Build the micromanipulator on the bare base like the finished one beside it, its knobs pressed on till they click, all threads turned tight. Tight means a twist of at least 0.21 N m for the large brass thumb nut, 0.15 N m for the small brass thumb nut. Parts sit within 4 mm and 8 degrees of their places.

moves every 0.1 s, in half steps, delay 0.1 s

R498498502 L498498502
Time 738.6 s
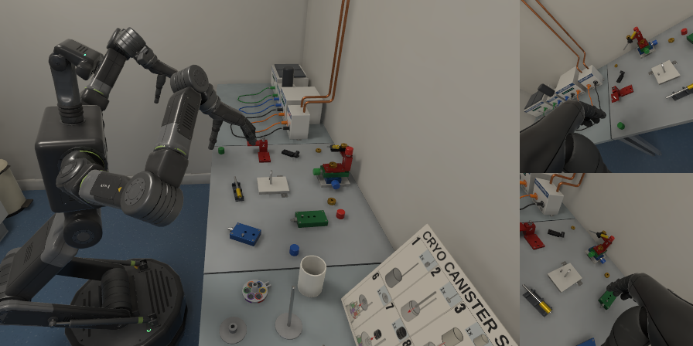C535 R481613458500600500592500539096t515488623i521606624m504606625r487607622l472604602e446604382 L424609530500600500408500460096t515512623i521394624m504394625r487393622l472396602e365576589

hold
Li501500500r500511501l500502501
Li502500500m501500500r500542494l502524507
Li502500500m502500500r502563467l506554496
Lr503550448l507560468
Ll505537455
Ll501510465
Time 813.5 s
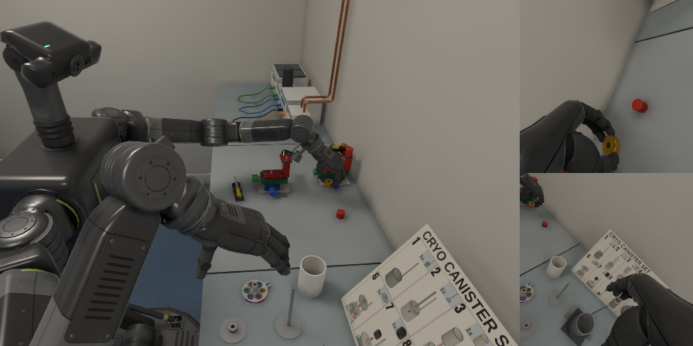C535 R494596334500600501596500527096t515488623i521606624m504606625r487607622l472604602e442600277 L561659478511597522410500544022t515471624i524435626m506434625r490459557l478459552e463627499

L389436551498514500500
L383448553500514502500
L379452552500514502500
L379464552500514502500
L377480554498514502500
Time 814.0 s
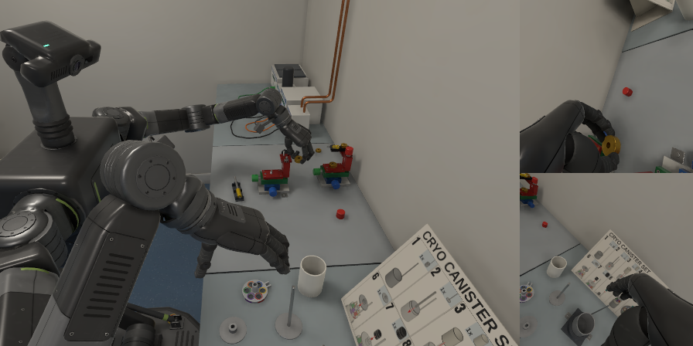C535 R494596334500600500596500527096t515488623i521606624m504606625r487607622l472604602e442600277 L534644491514597521416501555022t515471624i524435626m506434625r490458556l478458551e444625522

L392516548498514502500
L421558535500514502500
L454582519500512502500
L481578508500508502500
L496554502
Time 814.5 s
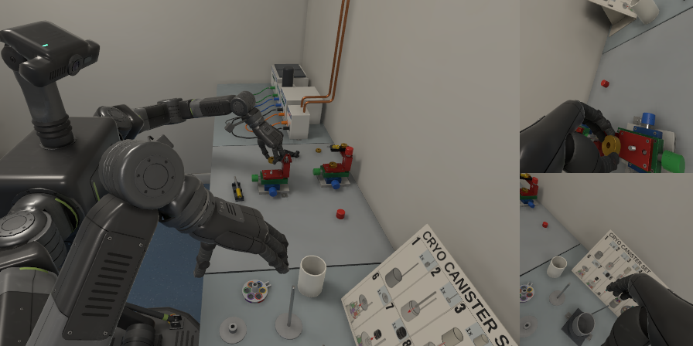C535 R494596334500600500596500527096t515488623i521606624m504606625r487607622l472604602e442600277 L514655500516597519423500564022t515471624i524435626m506434625r490458556l478458551e420624535

L500526500500502502500
hold
hold
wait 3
L500498498
hold
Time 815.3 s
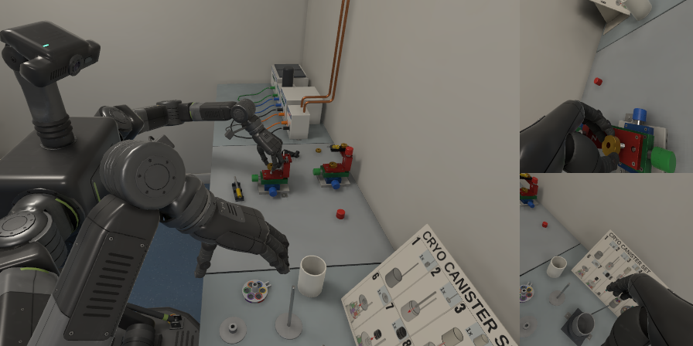C535 R494596334500600500596500527096t515488623i521606624m504606625r487607622l472604602e442600277 L514660500515597518424500565022t515471624i524435626m506434625r490458556l478458551e418625535

L500498498t501481494i498512496r500499500
hold
hold
hold
L500502500494500501500
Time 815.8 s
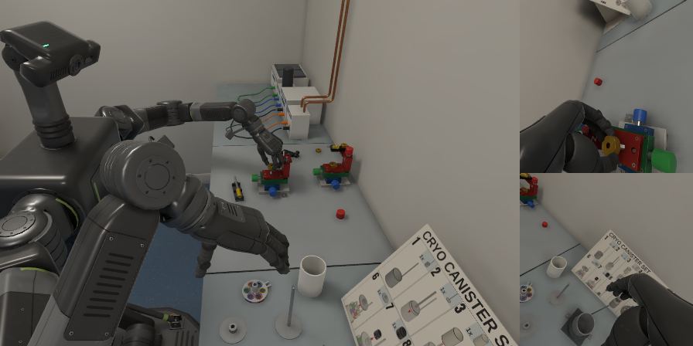C535 R494596334500600500596500527096t515488623i521606624m504606625r487607622l472604602e442600277 L514660500515597518424500565022t514471624i524435625m506434625r490457556l478458551e419625535

L500506500490500503500
L500510500492500503500
L500508500
L498508500e500496502
L498506500
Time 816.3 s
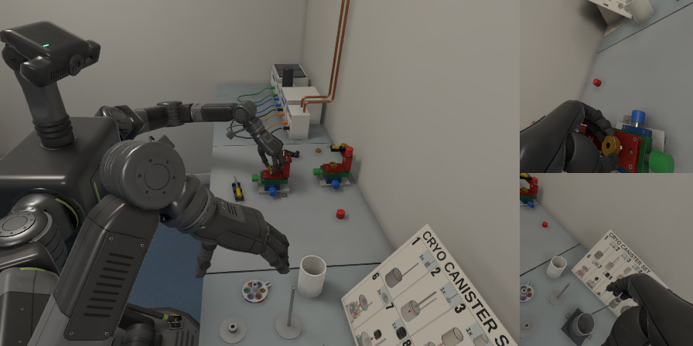C535 R494596334500600500596500527096t515488623i521606624m504606625r487607622l472604602e442600277 L514662499513598513424502565022t514471624i524435625m506434625r490457556l478458551e418626535

hold
hold
hold
L500504500t503477492i498513496m500511496
L500510500500506500500t505469487i497517494m500515493
L498510500500536500500t504473490i498515495m500513495
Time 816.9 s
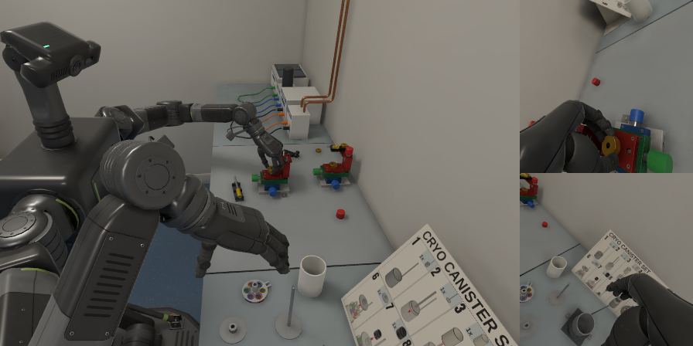C535 R494596334500600500596500527096t515488623i521606624m504606625r487607622l472604602e442600277 L514663500514598514424502565021t514471624i524436625m506434625r490457556l478458551e418626535

L498502502500568500500t503477492i498513496m500511496
L498502504500590500500t503480493i498512496m500510496
L500502504500602500500t502482495i498511497m500509497
L499502506502606500500t502484495i498510497m500508497
L502502504502606500500t502485495m500507497
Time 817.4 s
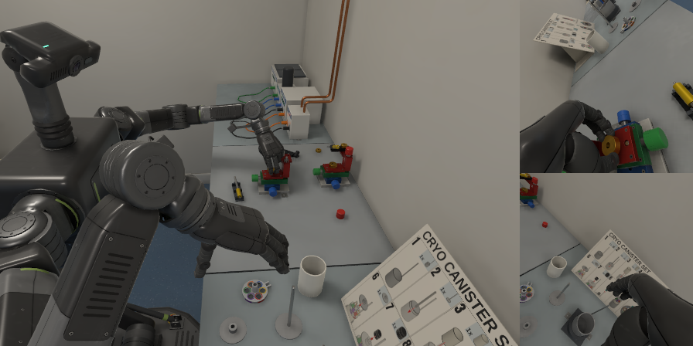C535 R494596334500600500596500527096t515488623i521606624m504606625r487607622l472604602e442600277 L514664500519598504470502595021t515471624i524435625m506434625r490457556l478458551e426628531

L502502504502608500500t502486496
L502502504500608500500t501487497i499509498m500506498
L502502504502594502500t500494499i499504499m500503499e588460440
L502502502502574502500t499500500i500499500m500499500e566452453
L502502502502558500500t500501500e548450465
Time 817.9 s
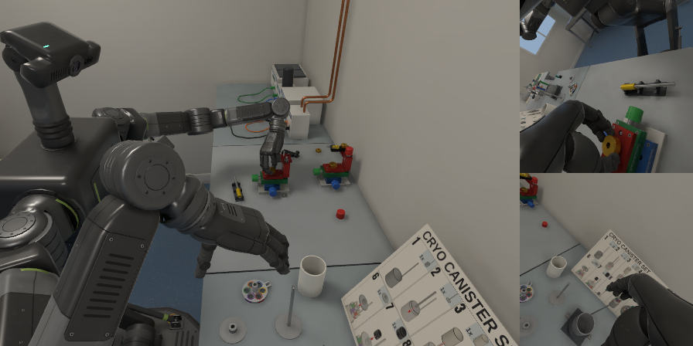C535 R494596334500600500596500527096t515488623i521606624m504606625r487607622l472604602e442600277 L514664500516598488556501583022t515472624i524435626m506434625r490457556l478458551e449625517

L502502502502550500500i500498500m500498500e540444470
L500496502498504496500t500501500i500498500m500498500e498456514
L496490502495446491500t499503500i500497500m500496500e438488565
L490490501495406491500i500498499m500497500e399512591
L490492499496394496500m500499500
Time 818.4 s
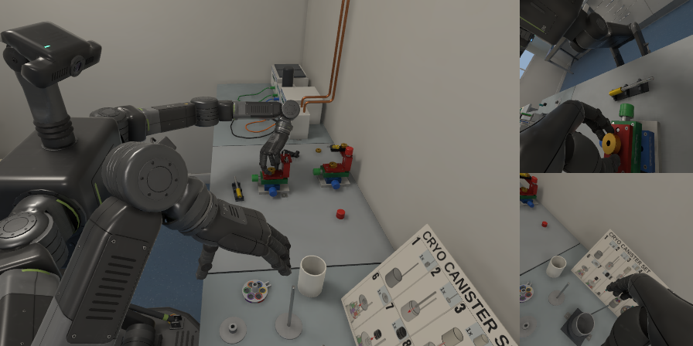C535 R495596334499600501596500527096t515488623i521606624m504606625r487607622l472604602e442600277 L515664500516598485568500574029t515474624i524430626m506431625r490457556l478458551e451615518

L494494497498390498500t500501500i500499500r500501501l500501501
L496494496498392500500t500501500r500502504
L499494494498394500500l501502505
L499494494498396498500t500499500i500501500r500501509l501502508
L499496494498402498500r500501507
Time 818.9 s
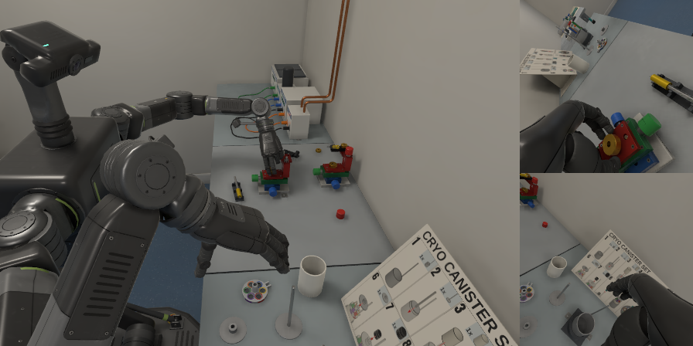C535 R494596334500600500596500527096t515488623i521606624m504606625r487607622l472604602e442600277 L514664500523597505484499599033t515477624i524429625m506429625r490459559l478460553e427616534

L499498494498410498500t501487498i499506499m500505499r500500503l500500503e460478517
L501500494498432498500t500497500i500503500m501502500r500500501l500500501
L500498496498488498500t501493498i499504499m500503499
L500498500500544500500t503483495i499508498m500507498r500500498l500499498
L500500504500578500500t504476492i498511497m500510497r500500497l501500497
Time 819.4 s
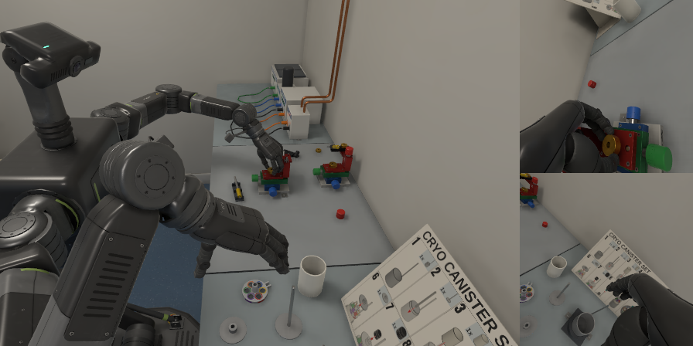C535 R494596334500600500596500527096t515488623i521606624m504606625r487607622l472604602e442600277 L514664500518597517431500572025t514472624i524432625m506432625r490460566l479461559e418612538

L500498504500592500500t502479493m500508497r500500497l501499497
L500498504500600500500t501481494i499511497m500509497r500500497l501499498
L500498502500604498500t500484495i499510497m500507497r500500497l500500498
L502498502500604498500t499487496i499508498m500506498r500500497l500500498e592508450
L502500502500606500500t499489497i499506499m500504499r500500497l500500498
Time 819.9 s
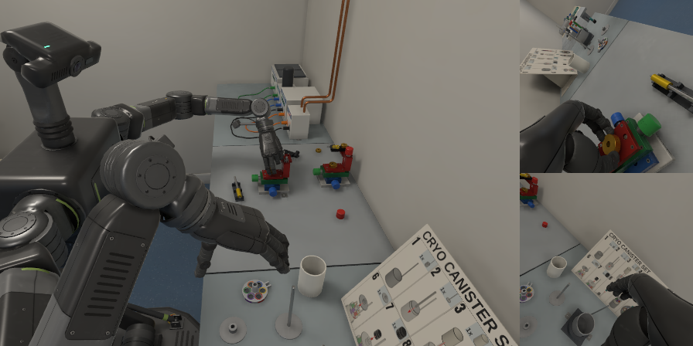C535 R494596334500600500596500527096t515488623i521606624m504606625r487607622l472604602e442600277 L514664500524597500501500600022t516470624i524433625m506433624r490460561l479460555e431617532

L502500502502606500500t500494498i500504499m500502499r500500499l500500499
L504500502502608498500t500499500i500501500m500501500r500500501l500500501
L502498500502570500500t501500500i500499500m500499500
L498494500502494500500t500501500i500498500m500498500e497494506
L494494499504426500500t499501500i500498500m500497500r500500501e430502562
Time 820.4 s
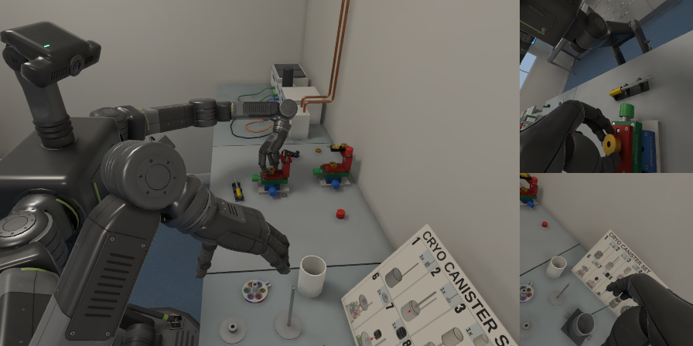C535 R494596334500600500596500527096t515488623i521606624m504606625r487607622l472604602e442600277 L515664500516597480575501566025t517472624i524432625m506433625r490460560l479460555e453616516

L490494501502398500500t499501500m500498500
L492496499500392500500m500500499
L496496498498392500500i500501500m500501500
L498498496500392500500t500501500l501500501e403486551
L499498494500394500500t500503500i499500500m500499501r500500502l500500502
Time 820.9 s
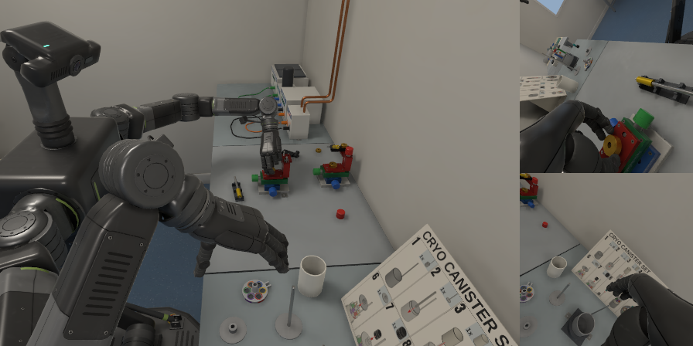C535 R494596334500600500596500527096t515488623i521606624m504606625r487607622l472604602e442600277 L514664500524597498509500600028t516474624i524430625m506431624r491460561l479460555e433617531

L499498494498400498500t499499500i499503500m500502501r500500505l500501504
L499498494498410498500t500493499m500502500r500500504
L498500496498418498500t499500500i500501500m500501500
L500500498498460498500t501495499i500503499m500503499
L500500500500518498500t502489497i499506498m500506498r499500498l500499498
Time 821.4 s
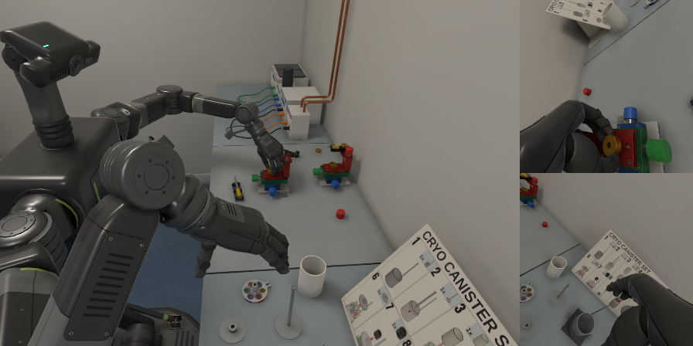C535 R494596334500600500596500527096t515488623i521606624m504606625r487607622l472604602e442600277 L514664500518597516433500574026t514473624i523432625m506432625r491460566l479461559e419613538

L500500504500564500500t503481495i499509498m500509497r500500497l501500497
L500500504500588500500t502481494i499509498m500509497r500500497l501499497
L500500504500598500500t501482495i499510498r500500497l501499498e553512478
L500500504500602498500t500485496i499509498m500507498r500500497l500500498
L500500504500604498500t500487496i499507498m500506498r500500497l500500498
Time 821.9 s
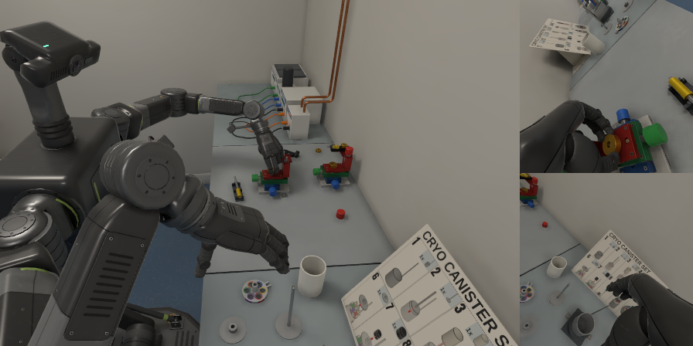C535 R494596334500600500596500527096t515488623i521606624m504606625r487607622l472604602e442600277 L514664500523597506475500597022t516471624i523433625m506434625r490460562l479460556e425615535

L502500504502606500500t499491498i500506499m500505499r500500497l500500498
L502500502502606500500t500494498i500504499m500503499
L504500502502606500500t500497500i500502500m500501500r500500501l501500500e604488422
L504502502502602500500t500499500i499500500m500499500l500500501
L502500502504568500500t500501500i500498500
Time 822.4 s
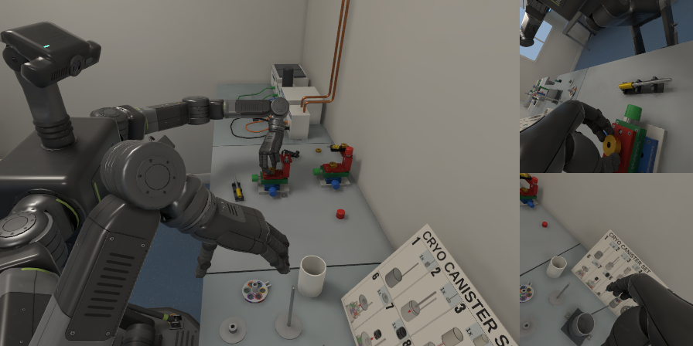C535 R494596334500600500596500527096t515488623i521606624m504606625r487607622l472604602e442600277 L514664500520597484561501579024t516472624i524433625m506434625r490460559l479460553e448616521

L498498502504530500500i500498500m500498500l500500501
Lt500502500i500498500m500497500
L498498502
hold
Lt500502500r500500502l500500501
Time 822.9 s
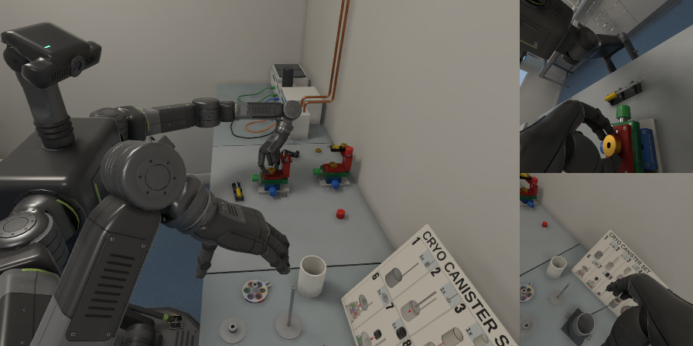C535 R494596334500600500596500527096t515488623i521606624m504606625r487607622l472604602e442600277 L514664500514597480582500557029t516474624i524430626m506431625r491460560l479460555e456614514

Lm500499500l500500502
L498498502500496500500t499502500r500500502
L496496502500464500500r500500502l500500502
L494494501500426500500r500500502e432510563
L492492501500402500500t500501500r500500502l500500502
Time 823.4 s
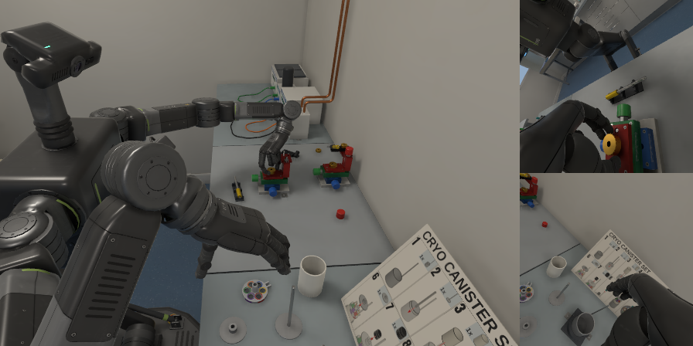C535 R494596334500600500596500527096t515488623i521606624m504606625r487607622l472604602e442600277 L515664500515597482577500564032t515476624i523429626m506429625r491460563l478460557e454615515

L492492499498394500500r500500502
L493496495498392500500l501501502e395498568
L495498493498392498500e400488559
L497496492498394498500
L497498494498398498500t500499500i500502500m500501500
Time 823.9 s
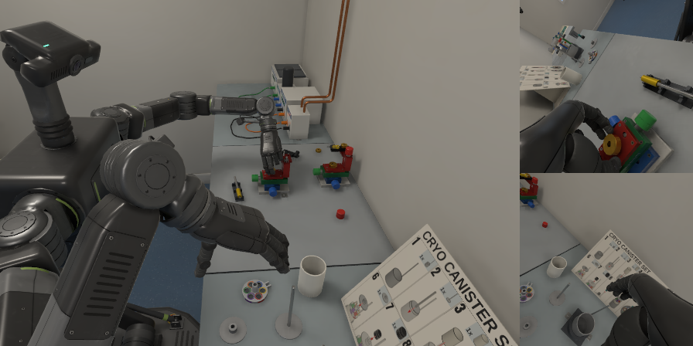C535 R494596334500600500596500527096t515488623i521606624m504606625r487607622l472604602e442600277 L514664500524597501499499600033t515477624i523429626m506429625r491460566l479461560e430615533

L499498494498406498500t500498500
L499500494498416498500t501486497i500507498m500506498r499499499l500500498
L501500494498434498500t502473491i499514496m500513495r500500497l500500497
L500500498498488500500t504464485i498519494m499518493r500500497
L500500502500544500500t503472489i498515496m499515495r500500497l501500497
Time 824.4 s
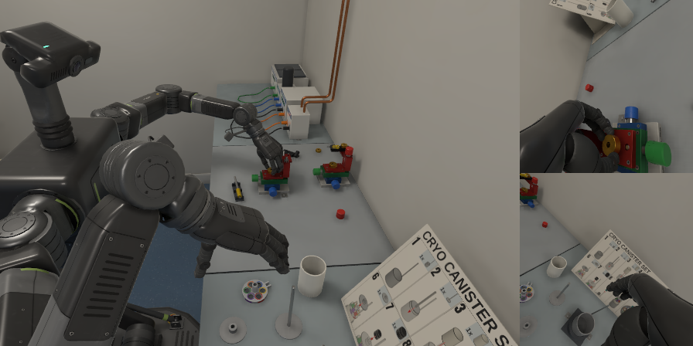C535 R494596334500600500596500527096t515488623i521606624m504606625r487607622l472604602e442600277 L514664500518597517434500575024t515471623i524433625m506432624r490460565l479461559e418612538

L500500504500578500500t503474490r500500497
L499500506500594500500t502478492i498512497m500512496r500500497l501499498e548512482
L501500506500602500500t501485495i498509497m500508497r500500497l500500498
L502500504500606500500t500492498i499505499m501505499l500500498
L502500504500606500500t499495499i499504499m501503499r500499497l500500498
